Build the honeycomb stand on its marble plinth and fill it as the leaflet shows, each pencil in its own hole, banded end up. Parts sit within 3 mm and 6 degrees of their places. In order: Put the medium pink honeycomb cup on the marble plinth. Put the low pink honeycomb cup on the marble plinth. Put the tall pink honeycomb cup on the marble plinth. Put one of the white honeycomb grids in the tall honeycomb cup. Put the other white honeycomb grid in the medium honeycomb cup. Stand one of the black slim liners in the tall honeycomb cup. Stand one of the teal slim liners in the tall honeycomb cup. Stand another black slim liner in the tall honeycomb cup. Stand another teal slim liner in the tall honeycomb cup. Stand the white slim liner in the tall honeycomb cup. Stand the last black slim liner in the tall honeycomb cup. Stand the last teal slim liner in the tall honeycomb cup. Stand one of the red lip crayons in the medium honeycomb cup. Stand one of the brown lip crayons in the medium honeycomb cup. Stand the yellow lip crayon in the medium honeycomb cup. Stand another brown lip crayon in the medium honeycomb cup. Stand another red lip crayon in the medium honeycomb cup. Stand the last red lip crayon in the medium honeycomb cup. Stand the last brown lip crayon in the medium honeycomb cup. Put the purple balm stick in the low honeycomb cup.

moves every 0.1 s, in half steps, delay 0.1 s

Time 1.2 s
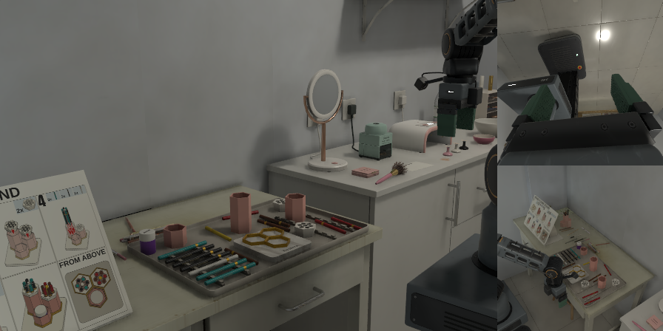C514 R610562557500600501568500573094e612486476

hold
B503500505
B510500519
B519501537
B526501554
R497500501 B531502562
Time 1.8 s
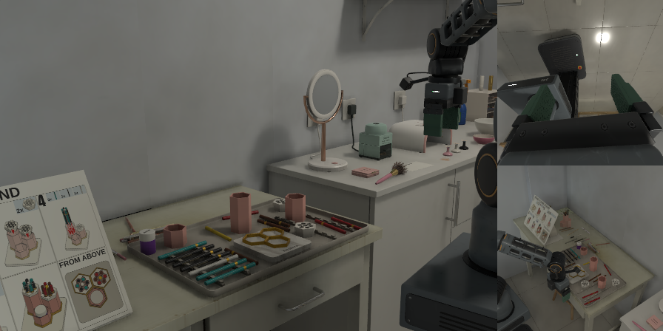C514 R596562560499600501561500579094e606486479

B534502565
R497500500 B533502563
B528501553
B521501540
B512500522
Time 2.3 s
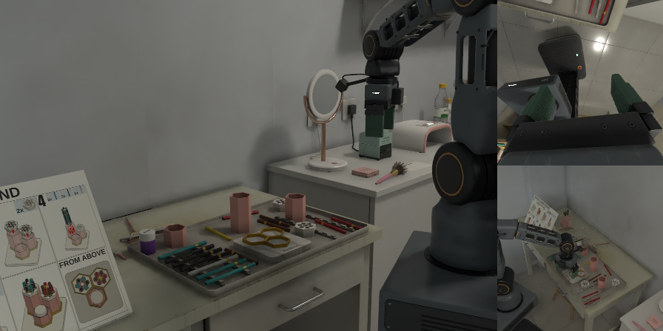C514 R566562562500600500544500590094e593486484

R503500500 B507500502
B512500481
B524499463
R497502503 B536499447
B542498439
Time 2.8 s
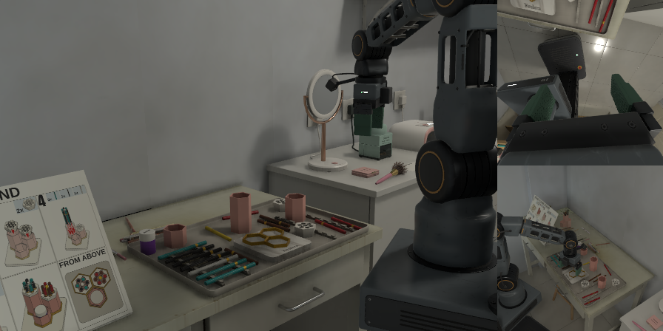C514 R562562569500600501550500587094e582486491

B544497435
R502500501 B542498439
B535498451
B524499467
R501498498 B512500484
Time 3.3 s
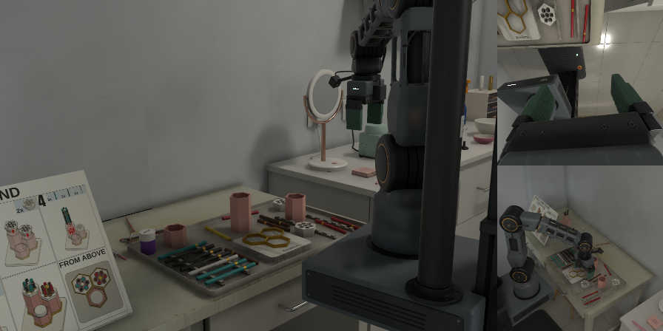C514 R564562585500600500566500575094e570486503

R499498497
hold
hold
hold
hold
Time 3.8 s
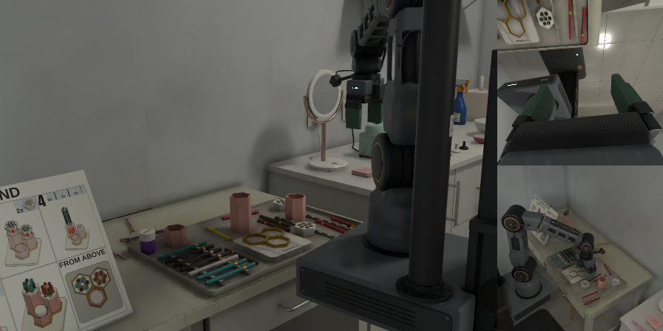C514 R564562586500600501566500575094e568486505

R500500500
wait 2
R500502500
R500512500e500512500
R500526500e500526500
R500538500e500538500
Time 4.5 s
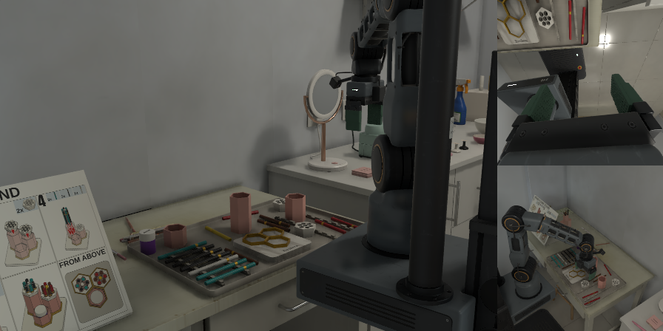C514 R564564586500600501566500575094e568487505

R500548500e499542502
R500552500e501544503
R500546500e500542500
R500540500e500542500
R500542500e500542500
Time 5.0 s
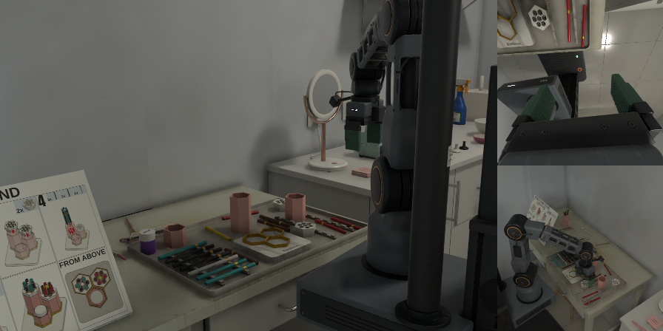C514 R564576586500600500567500575094e568498505

R500542500e500542500
R500540500e500542500
R500540500e500542500
R500540500e500542500
R500542500e500542500
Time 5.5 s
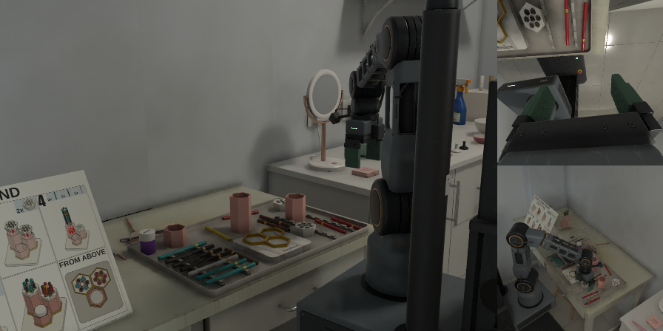C514 R564587586500600501567500575094e568509505

R500540500e500542500
R500530500e499542497
R500516500e500530496
hold
hold
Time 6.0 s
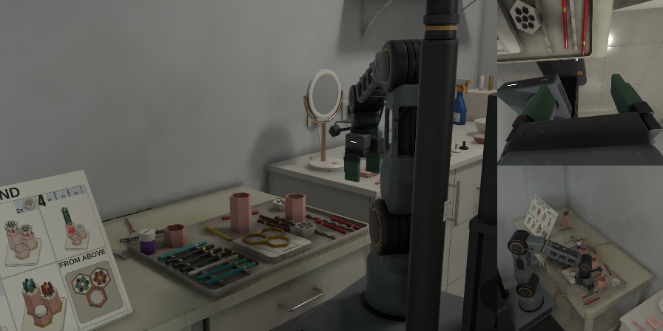C514 R564595586500600501567500575094e568520505

hold
hold
R500502500
R495494504500500500472
R486480509
R468470522500504500500
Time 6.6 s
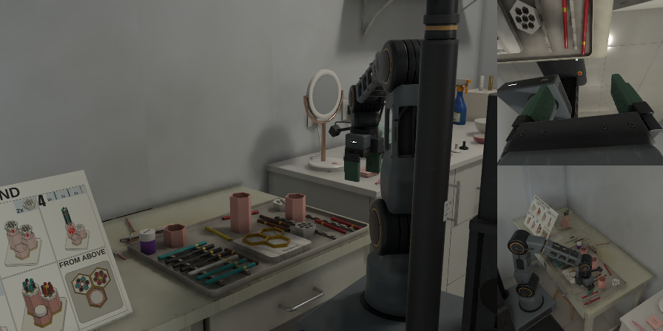C514 R563594586500600500566500575094e568520505

R444470536500510500500
R424480548500512500500
R415490552500512500500
R414498556500510500500
R413506558500510500500
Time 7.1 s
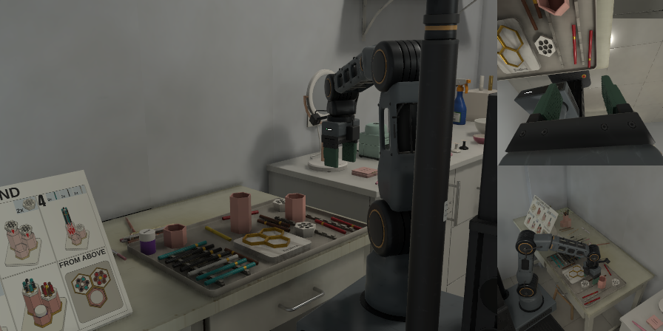C514 R546588597500600500573500569066e564521518

R414516556500512500500
R421526551500512500500
R438532540502510501500
R462534525
R482526513
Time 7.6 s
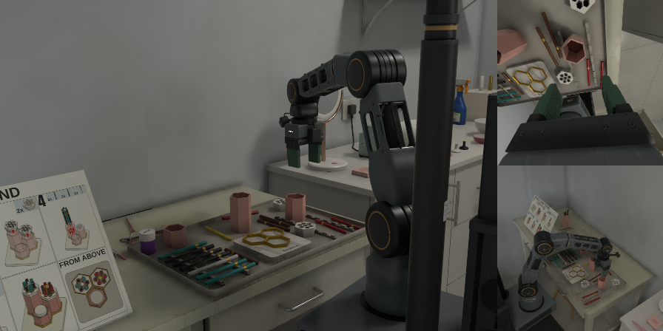C514 R527593609501600500579500562066e557526532

R495512504499500502500
R499502502
hold
hold
R499488502
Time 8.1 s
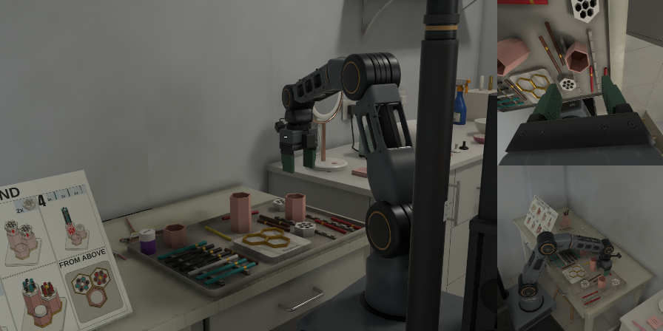C514 R525596611500600500579500561066e556527534

R496480503
R493502505
R489536508500498500500
R491568509
R493582505
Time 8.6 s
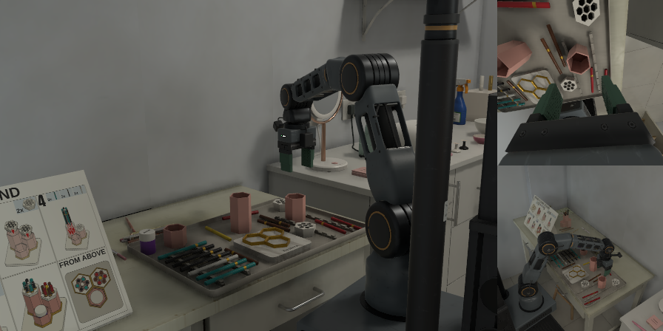C514 R523599612500600500578500562066e554528537

R496570503
R497548501
R500524500
hold
hold
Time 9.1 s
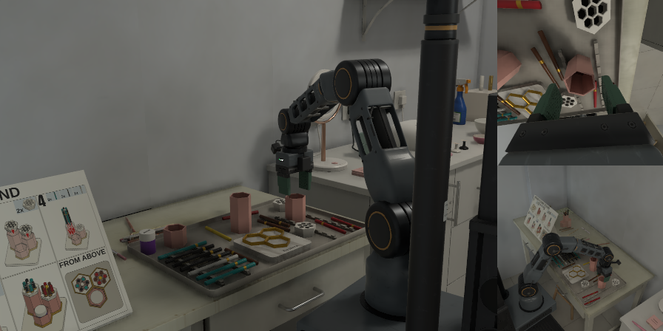C514 R522613613500600500579500562066e553530540

hold
R500520500
R500538500
R501542498
R501532498
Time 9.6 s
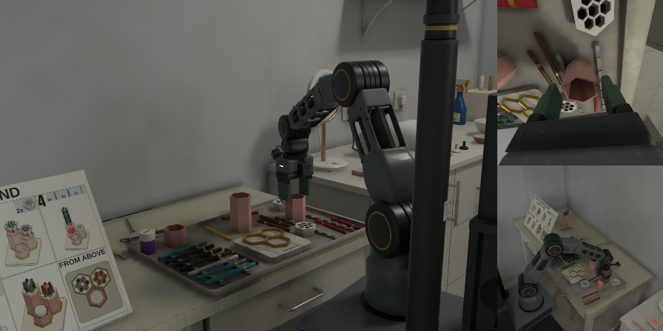C514 R522618613500600500579500562066e552531542

R500518500
hold
hold
hold
R500500500501500498492
hold
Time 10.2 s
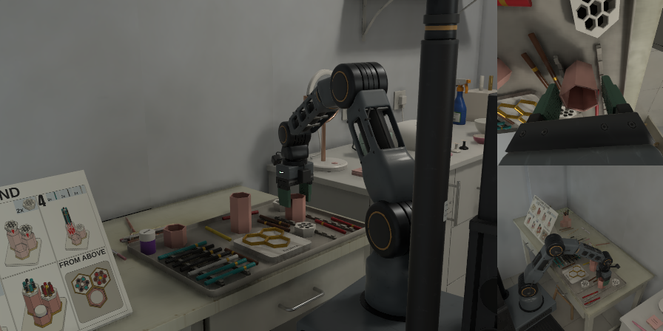C514 R523621612500600500579500562066e552532543

hold
hold
R500500500500498500492
hold
R500500500500500500492
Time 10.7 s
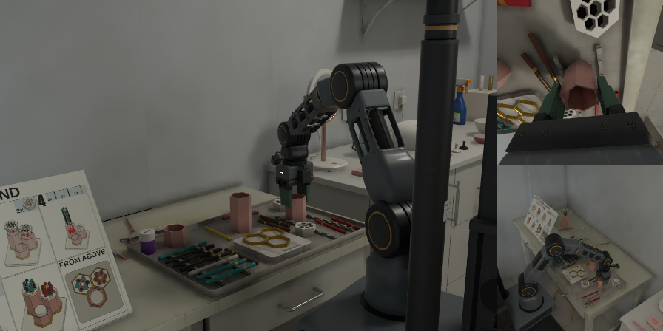C514 R522621612501600500578499562051e552532543

hold
hold
hold
R500490500
R500474500
R496460491
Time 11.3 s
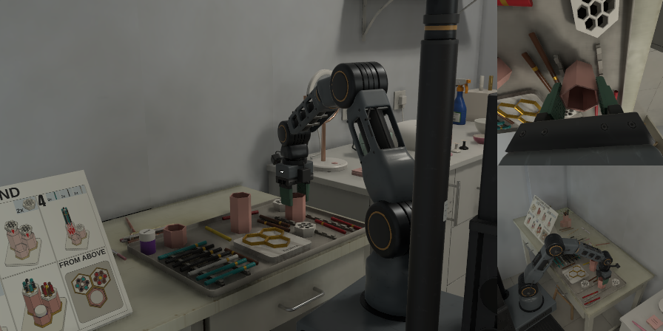C514 R522620612501600500578499562051e552532543

R485454476
R472454455500498500500
R461458436500496500500
R455468424
R450478419499496502500
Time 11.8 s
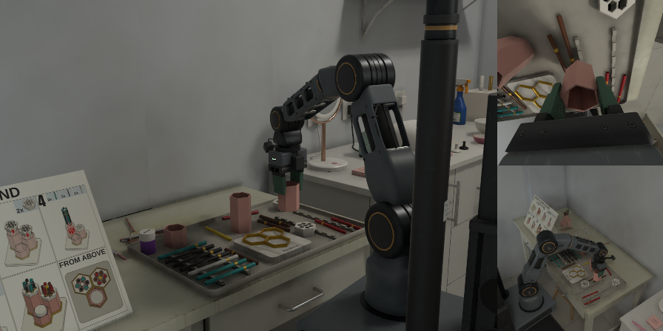C514 R515608599501600501577499564051e553526530

R451490417
R452498416500496500500
R458510426
R467522439
R480528460497500501500
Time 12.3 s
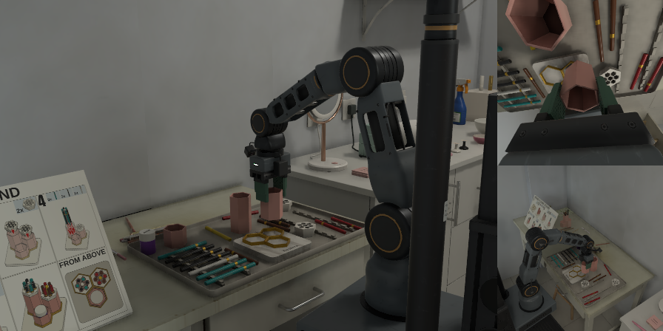C514 R503609579501600501575499566051e553523521

R492532482
R497526496
R500512500
R500502500
hold
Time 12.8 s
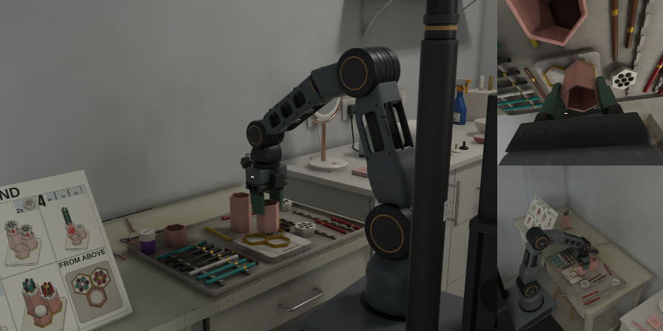C514 R502614577500600500575500566051e552523521

hold
R506502497500498500500
R512506495501498498500
R512510495
R506512497
R504514497
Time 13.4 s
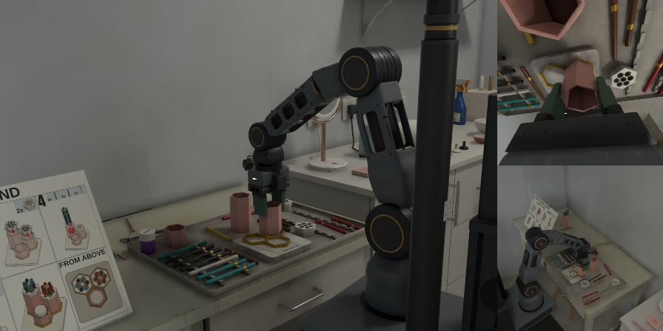C514 R504615576501600500575499566051e553523521

R503518499
R501518498
hold
R500516500
R500516500
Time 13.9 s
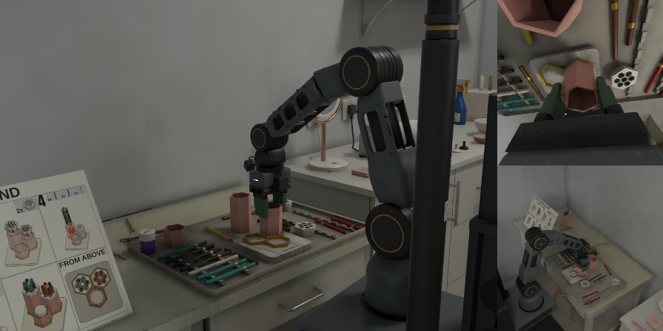C514 R504615576500600500575500566051e553523521

hold
R500508500
R500500500
R500492500
R500486500
hold
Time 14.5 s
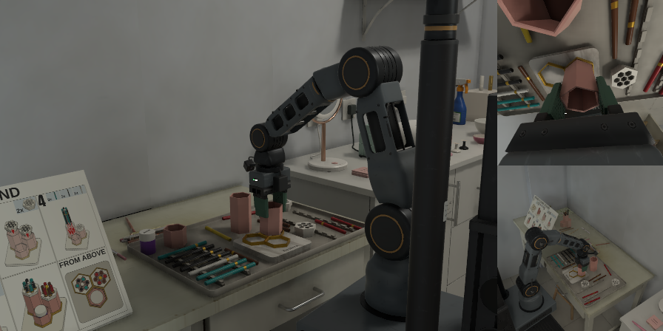C514 R504615576501600500575499566051e553523520

hold
hold
R500506500498500499500
R501514498497500496500
R501518498
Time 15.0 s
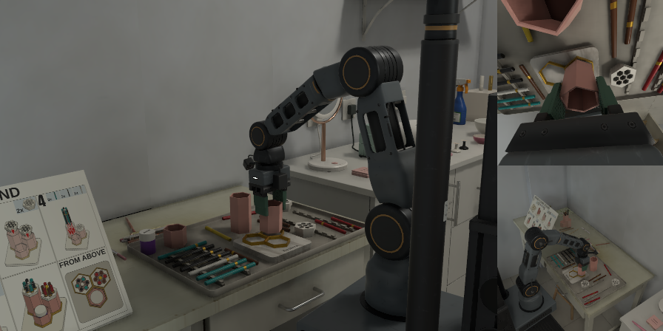C514 R504614576502600500575499566051e553523520

R500516500
R500510500
hold
hold
hold
R500500500500500500515
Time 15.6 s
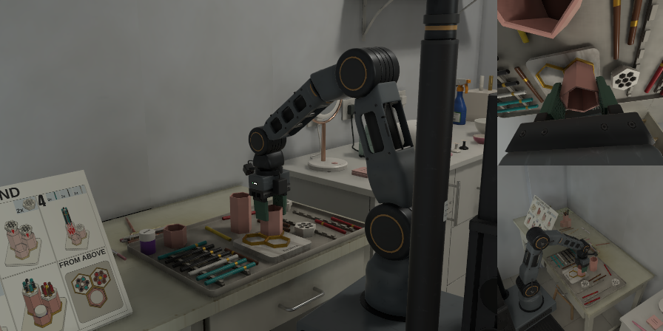C514 R504617575503600499575498566051e552523522

hold
hold
hold
hold
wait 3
R500482500
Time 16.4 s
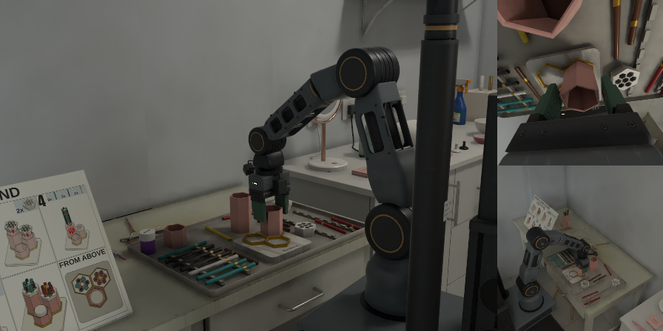C514 R504617575503600499575498566066e552523522

R497464501
R486456504
R470460509
R443466508500496500500
R419474507499492502500
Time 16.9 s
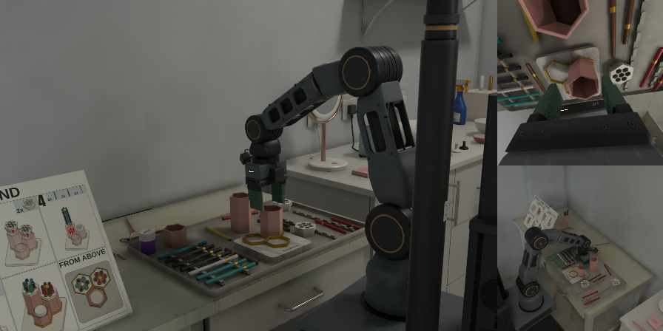C514 R501609576503600499575498566066e552523520

R402480505499492502500
R399486503501492503500
R396490499502492501500
R397494497502494501500
R394500498499494502500
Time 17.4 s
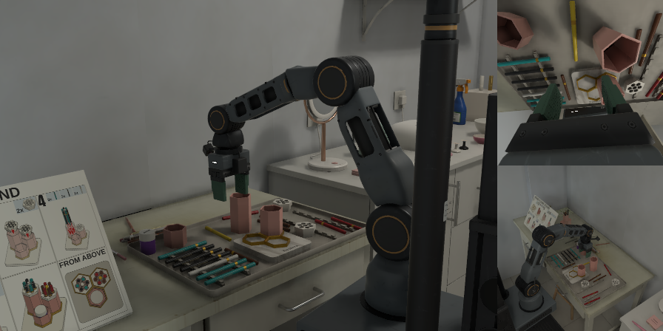C514 R477604577502600500570499572066e539529527

R397504497499492502500
R397510497501492503500
R400514497501492503500
R413522497501494503500
R431530497501494503500
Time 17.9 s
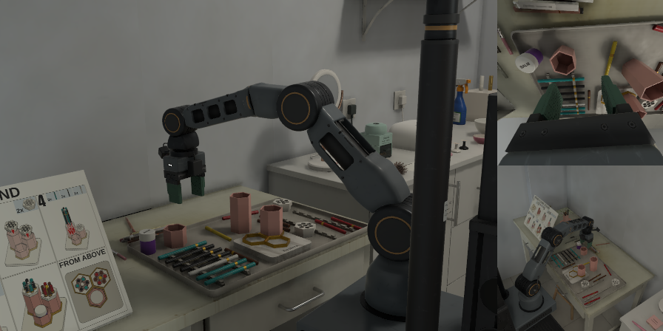C514 R449605576501600500565499576066e520543533

R460534499
R486534501
R499522502
hold
hold
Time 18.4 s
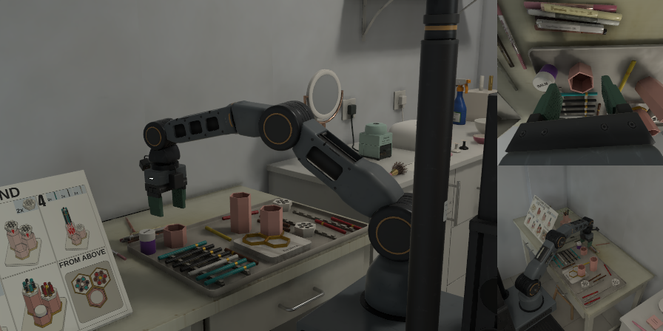C514 R439613575500600500563500578066e513552535

R500498500
hold
hold
R508518493500504500500
R515538485500508500500
R518552483500508500500
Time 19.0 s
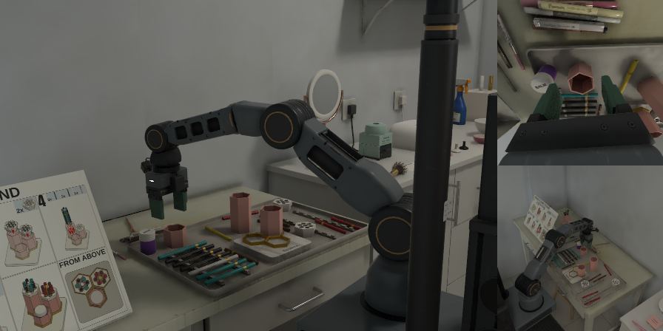C514 R441617574500600500565500576066e514550534

R517556484500506500500
R510548490500504500500
R505532496
R500516500
hold
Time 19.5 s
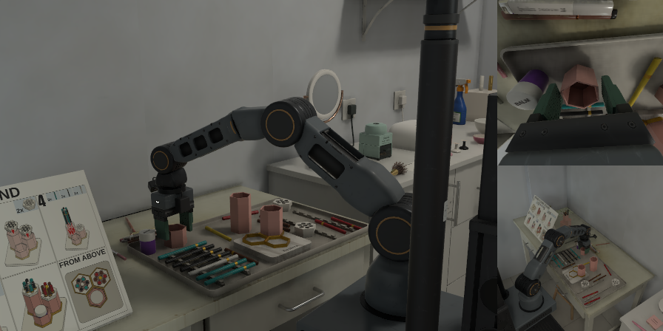C514 R443627572500600500567500574066e514550534

R500500500
hold
R500500500500500500492
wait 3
R500500500500500500492
R500500500500500500492
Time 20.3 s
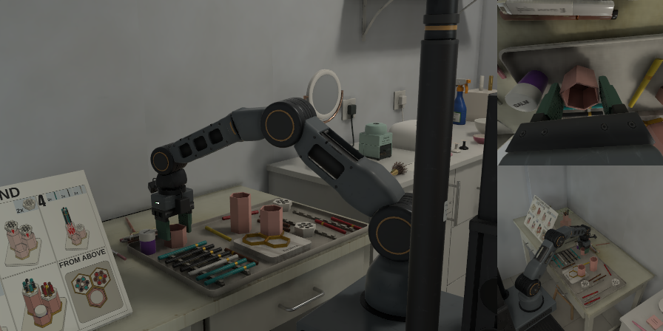C514 R443627572500600500567500574054e514550534

R500500500500500500492
R500500500500500500492
hold
hold
R500496500
R500480500
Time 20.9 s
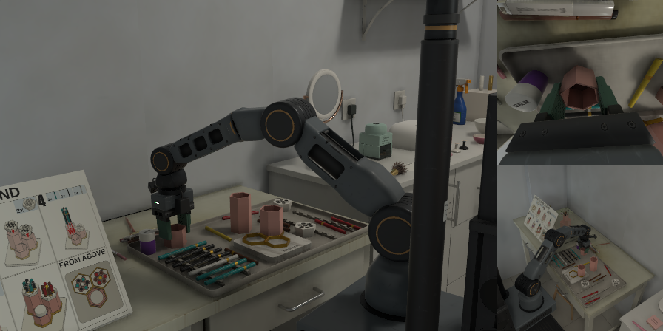C514 R443627572500600500567500574051e514550534

R504460500
R523442494
R547436489500502500500
R570438483500504500500
R588446479498504499500
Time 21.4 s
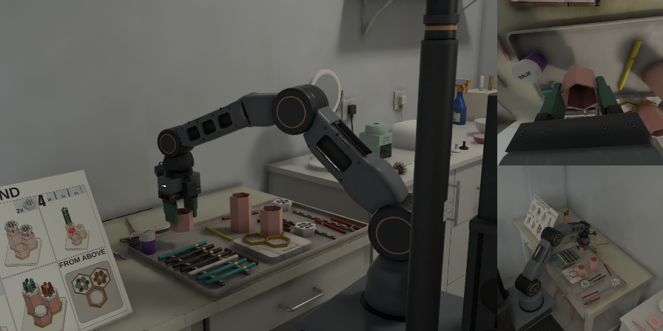C514 R452613570500600500568500573051e523539530

R598456477498504499500
R604464476498506499500
R605472477
R607478478501504498500
R609486479501504498500
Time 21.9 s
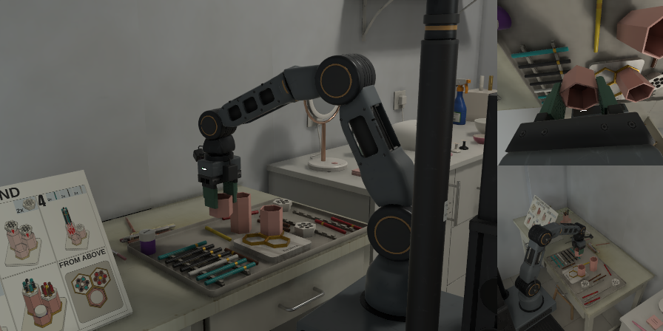C514 R476604564499600500571501571051e541527522

R609492479499506497500
R606502484499506497500
R597512488498506499500
R575526495
R547540505
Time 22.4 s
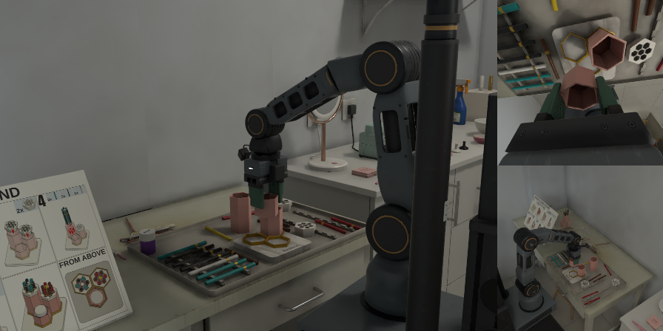C514 R505605560499600500574501567051e562520509

R520550509
R505554507501502498500
R501550503
R500542500
R500524500
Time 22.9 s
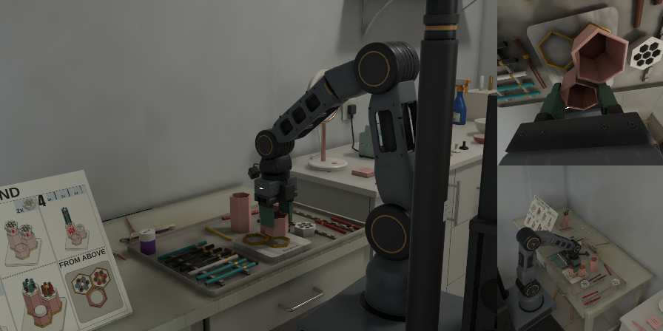C514 R507617562500600500575500566051e559521512

hold
hold
hold
hold
hold
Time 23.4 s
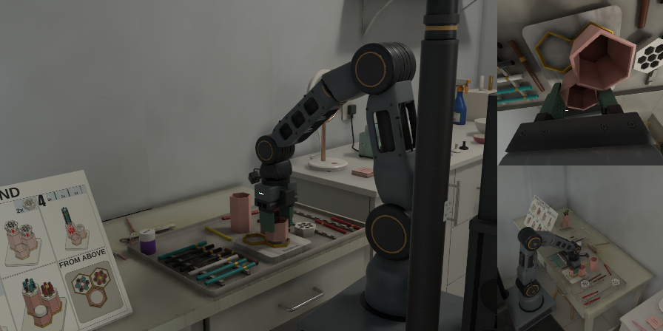C514 R507620561500600500575500566051e557521514

hold
R500508500
R500514500
R500518500
R501518498
hold
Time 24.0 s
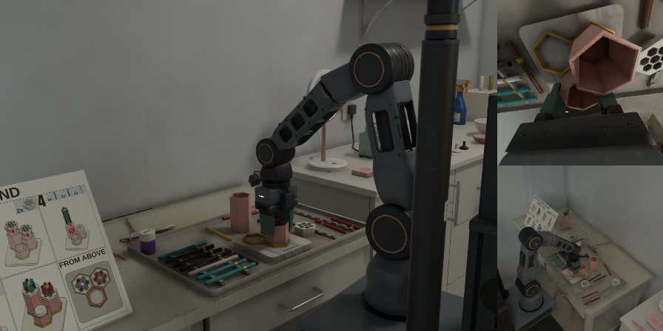C514 R507622561500600500575500566051e557521514

hold
hold
R499502502500500500515
hold
hold
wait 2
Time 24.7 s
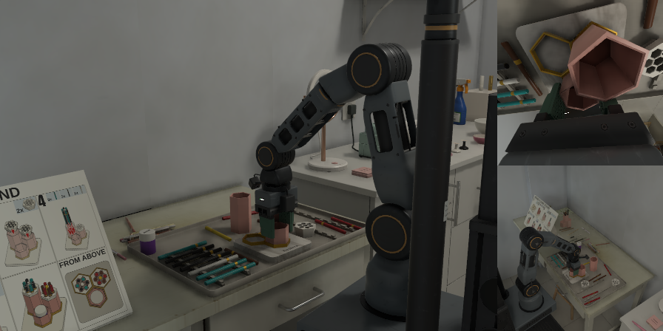C514 R507623561500600500575500566056e556521515

hold
hold
hold
R500482500
R501462498
R504448497
